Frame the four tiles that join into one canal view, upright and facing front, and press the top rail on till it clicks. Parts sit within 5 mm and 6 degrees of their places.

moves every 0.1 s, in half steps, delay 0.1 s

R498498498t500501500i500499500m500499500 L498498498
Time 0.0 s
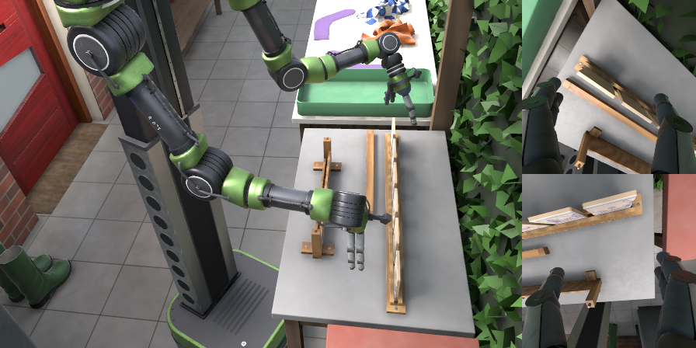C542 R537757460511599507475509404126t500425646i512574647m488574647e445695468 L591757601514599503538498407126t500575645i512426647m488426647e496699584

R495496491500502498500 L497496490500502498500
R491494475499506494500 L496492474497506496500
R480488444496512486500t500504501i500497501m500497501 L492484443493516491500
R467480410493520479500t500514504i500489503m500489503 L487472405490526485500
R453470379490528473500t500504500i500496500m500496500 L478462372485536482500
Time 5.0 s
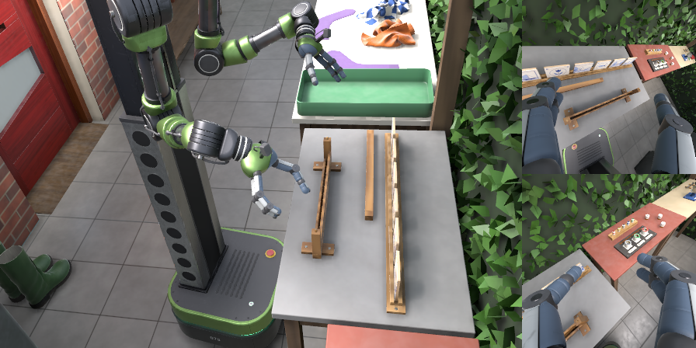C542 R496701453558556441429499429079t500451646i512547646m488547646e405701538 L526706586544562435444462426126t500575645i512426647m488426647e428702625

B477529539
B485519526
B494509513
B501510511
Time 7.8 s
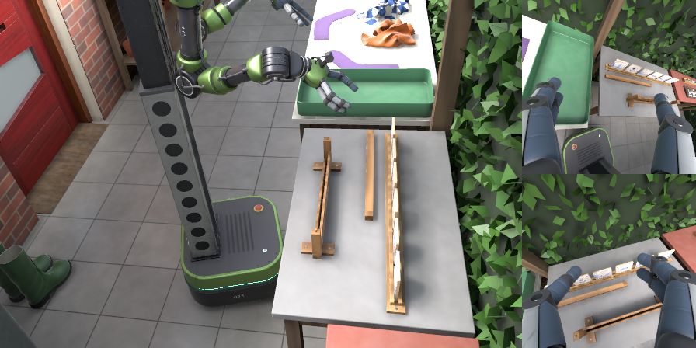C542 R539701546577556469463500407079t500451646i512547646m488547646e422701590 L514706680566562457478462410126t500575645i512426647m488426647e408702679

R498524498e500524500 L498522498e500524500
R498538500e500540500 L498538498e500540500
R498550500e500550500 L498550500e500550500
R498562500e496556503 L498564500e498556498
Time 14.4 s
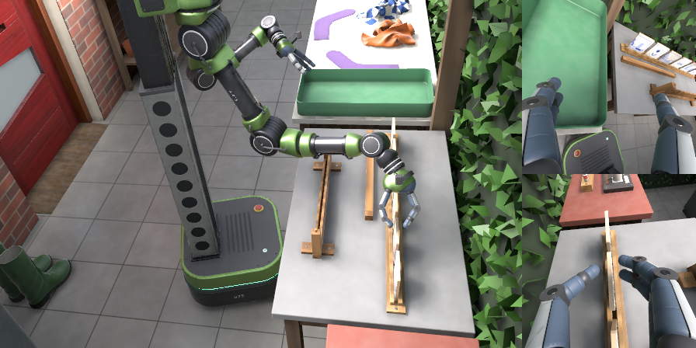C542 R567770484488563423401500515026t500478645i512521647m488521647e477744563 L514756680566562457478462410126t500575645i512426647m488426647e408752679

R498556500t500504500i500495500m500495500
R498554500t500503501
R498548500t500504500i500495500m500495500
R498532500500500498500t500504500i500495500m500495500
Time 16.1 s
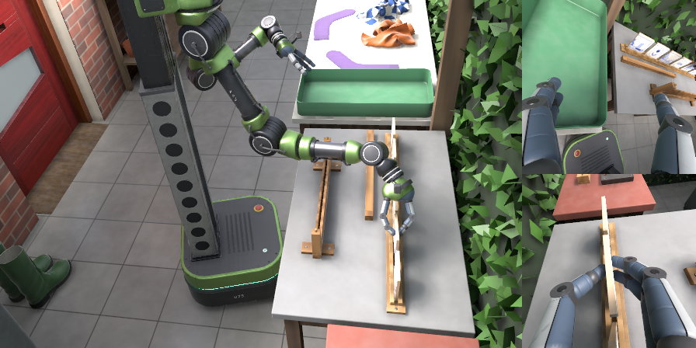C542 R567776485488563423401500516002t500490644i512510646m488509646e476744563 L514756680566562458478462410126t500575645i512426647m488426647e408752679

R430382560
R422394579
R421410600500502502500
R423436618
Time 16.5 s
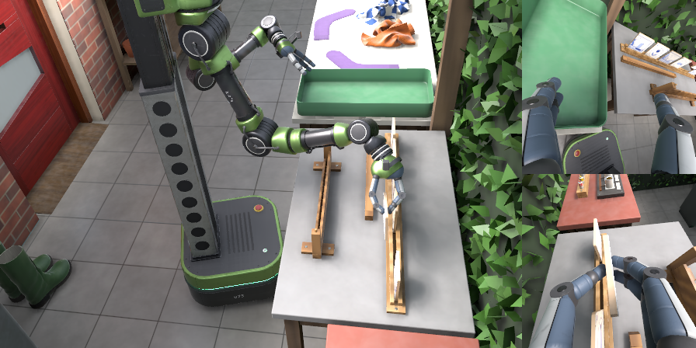C542 R558759492488563423401501516002t500490644i512510646m488509646e469748567 L514756680566562458478462410126t500575645i512426647m488426647e408752679

R429458633501504504500
R435478642
R440488648501506504500
R440496650
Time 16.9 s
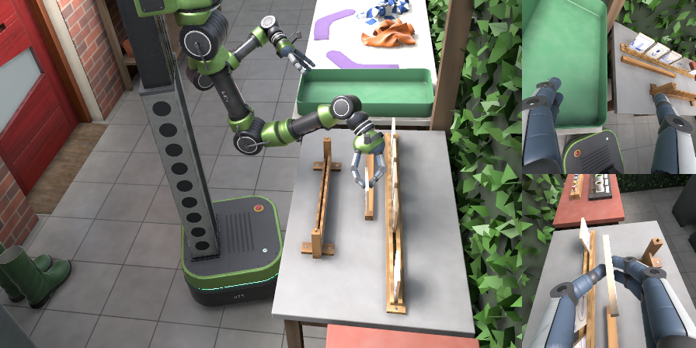C542 R547751511487563423401500517002t500490644i512510646m488510646e461751574 L514756680566562458478462410126t500575645i512426647m488426647e408752679

R442498651500506502500
R442500651500506502500
R442500651
R442500651501504504500
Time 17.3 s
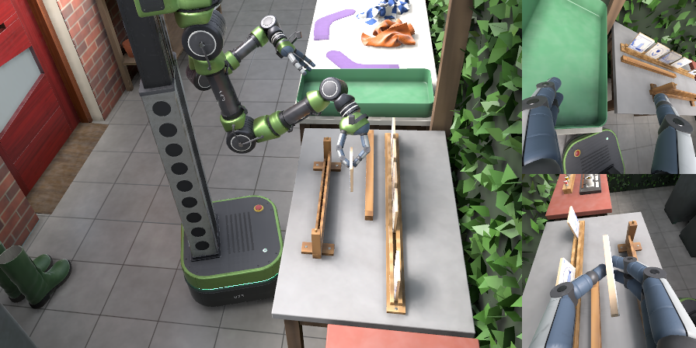C542 R539750534484563424402498519002t500490644i512510646m488510646e453753579 L514756680566562457478462410126t500575645i512426647m488426647e408752679

R442500651503504504500
R444500649503506504500
R445500645
R453500626
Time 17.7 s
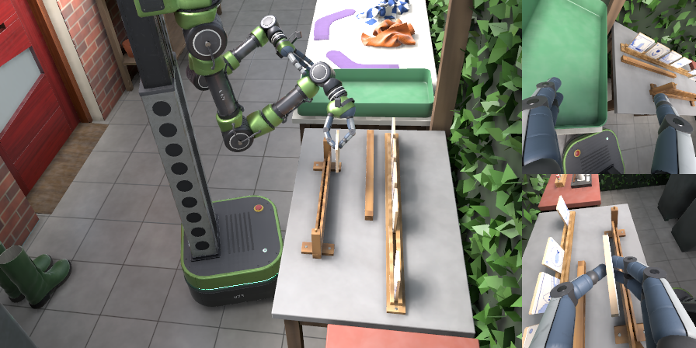C542 R531750557482563424402497520002t500490644i512510646m488510646e449753582 L514756680566562457478462410126t500575645i512426647m488426647e408752679

R462500602500504502500
R475502566
R487506536
Rt500518491i500483492m500483492
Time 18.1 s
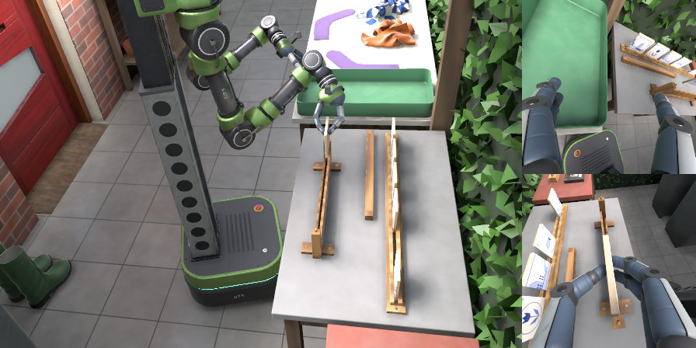C542 R525750574480563425403496522002t500490644i512510646m488510646e450753584 L514756680566562457478462410126t500575645i512426647m488426647e408752679

hold
hold
hold
R496516499
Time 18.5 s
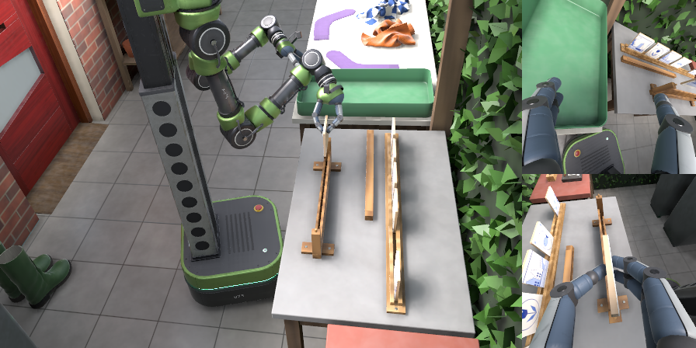C542 R524751576480563425403496523002t500490644i512510646m488509646e450753585 L514756680566562457478462410126t500575645i512426647m488426647e408752679

R494532497500498502500
R492552497
R494564499
R496570501
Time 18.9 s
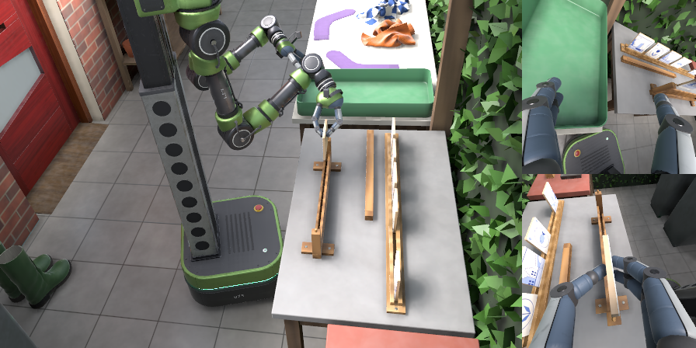C542 R524756575480563425403495522002t500490644i512510646m488509646e448753584 L514756680566562457478462410126t500575645i512426647m488426647e408752679

R496572501
R498572502500500498500
R501572504499500496500
R503564504
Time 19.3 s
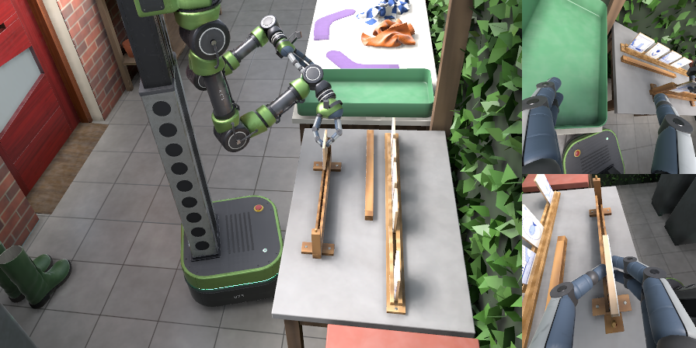C542 R523767576480563425403495522002t500490644i512510646m488509646e444753582 L514756680566562457478462410126t500575645i512426647m488426647e408752679

R501554504
R501546504502500500500
R501538504502500502500
R500526502
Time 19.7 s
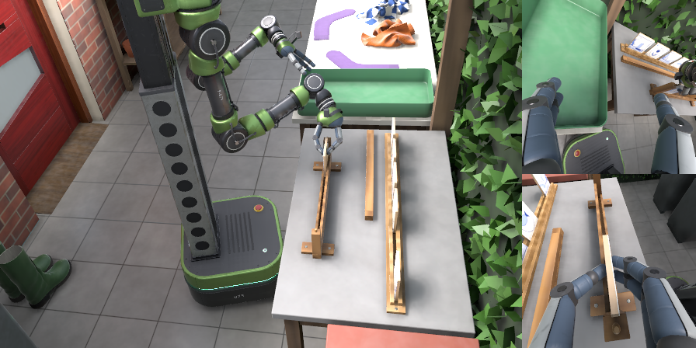C542 R524776576480563425403496522002t500490644i512510646m488509646e443753581 L514756680566562457478462410126t500575645i512426647m488426647e408752679

hold
R498506502
hold
hold
hold
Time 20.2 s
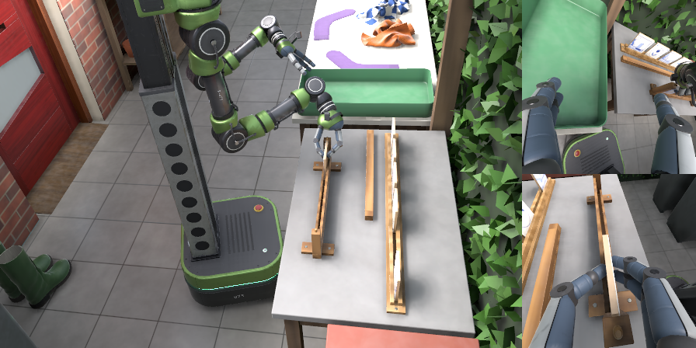C542 R524779576480563425403495522002t500490644i512510646m488509646e443753581 L514756680566562457478462410126t500575645i512426647m488426647e408752679

Rt500509496i500491496m500491496
R498502502t500501500i500499500m500499500
R498500502t500499500i500501500m500501500
Rt500498500i500503500m500503500
R498496500t500497500i500504500m500504500
R498488500t500492500i500508500m500509500
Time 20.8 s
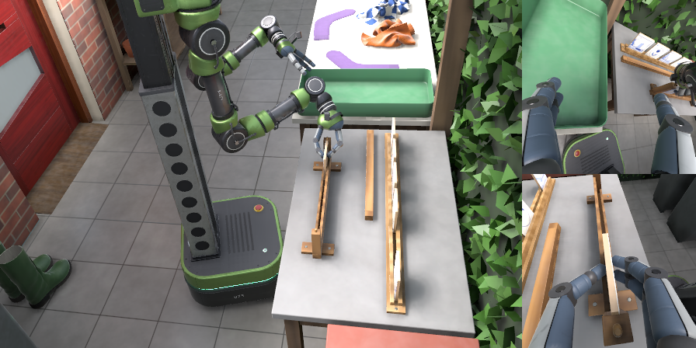C542 R524779577480563425403495522007t500488645i512512647m488512647e443754581 L514756680566562457478462410126t500575645i512426647m488426647e408752679

R498470498t500490500i500509500m500509500
R500448498
R509420491
R526402482500498500500
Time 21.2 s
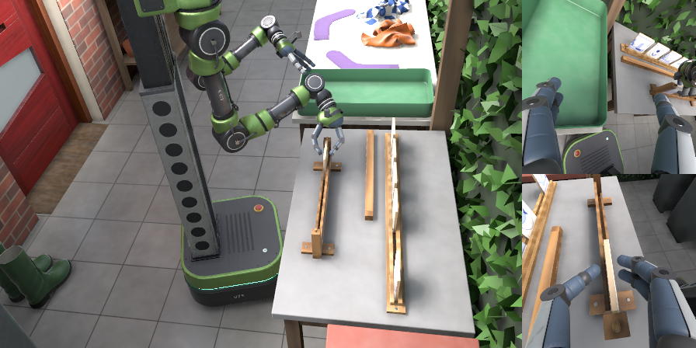C542 R524774577480563425403495522025t500478645i512521647m488521647e443753581 L514756680566562457478462410126t500575645i512426647m488426647e408752679

R553418462500498498500m500501500
R583446444500496498500
R603474429499496496500
R614488422501496496500t500500501
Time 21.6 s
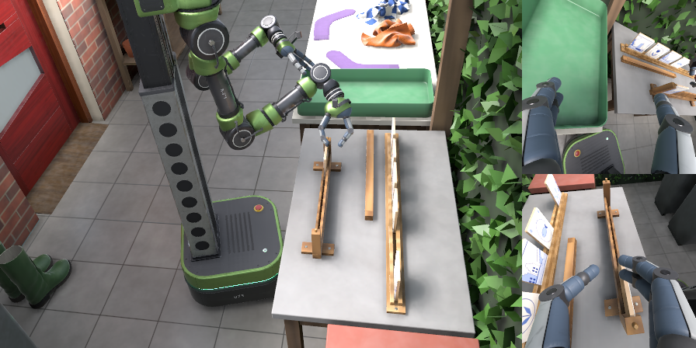C542 R531763572481563425402495521027t500477645i512521647m488522647e449753584 L514756680566562457478462410126t500575645i512426647m488426647e408752679

R618496419501494494500
R620500419
R620502419501494494500
R620506421501494494500
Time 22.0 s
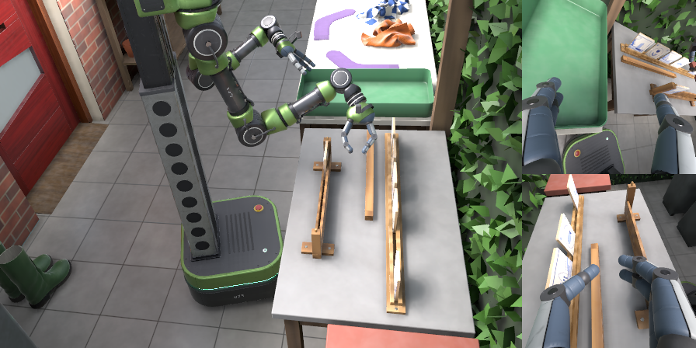C542 R548762560483564425402497519027t500477646i512521647m488522647e460751585 L514756680566562457478462410126t500575645i512426647m488426647e408752679

R621518429
R617530440501494496500
R599538456
R575538474
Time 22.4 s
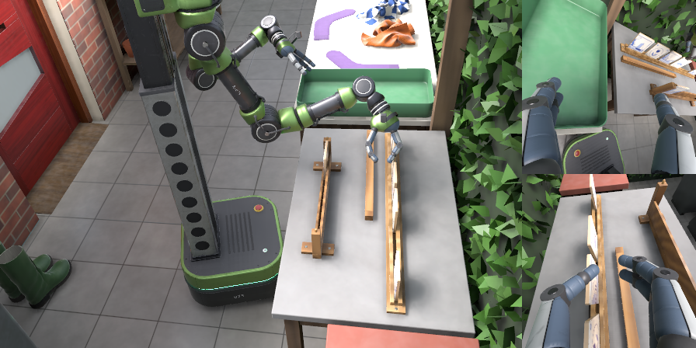C542 R569765548486565425401499517027t500477646i512521647m488522647e474747583 L514756680566562457478462410126t500575645i512426647m488426647e408752679

R547528488
R524516495
hold
hold
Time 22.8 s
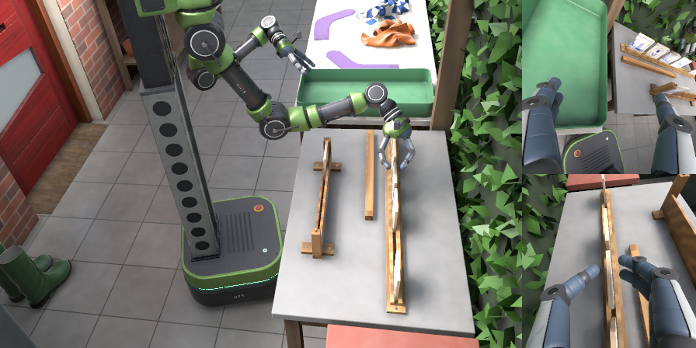C542 R577769545487565425401499516027t500477646i512521647m488522647e481744583 L514756680566562457478462410126t500575645i512426647m488426647e408752679

R498500500
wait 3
R498512500t500501500
R498528498t500506498i500496499m500496499
R496544499t500504500i500497500m500496500
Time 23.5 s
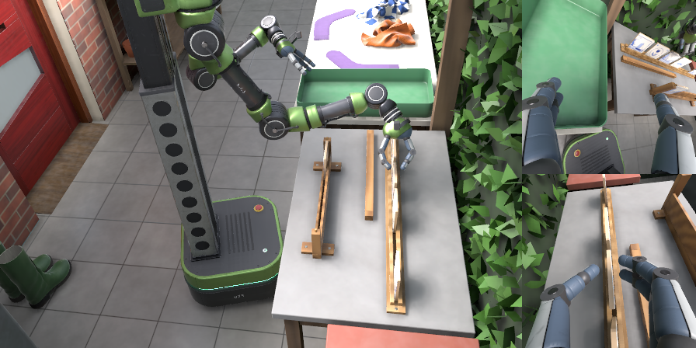C542 R577770545488565425401500516027t500478646i512521647m488522647e481744583 L514756680566562457478462410126t500575645i512426647m488426647e408752679

R496554499t500505500i500495500m500495500
R496552499t500504500m500496500
R498546498t500505500i500496500m500495500
R498532500t500505500i500495500m500495500
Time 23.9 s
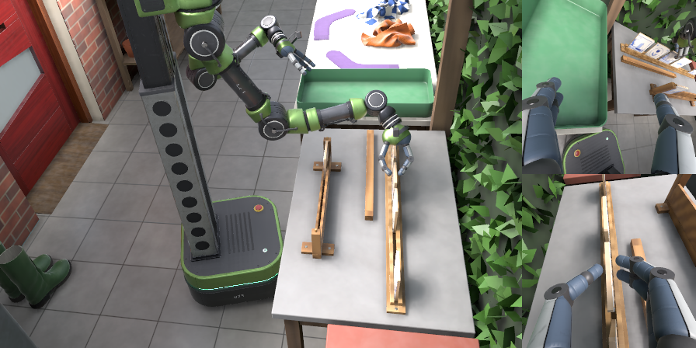C542 R577777545488565425401500516017t500483645i512517646m488517646e480744582 L514756680566562457478462410126t500575645i512426647m488426647e408752679

Rt500504500m500495500
R498506500t500505500i500495500m500495500
Rt500505500i500495500m500495500
Rt500499500i500495500m500499500
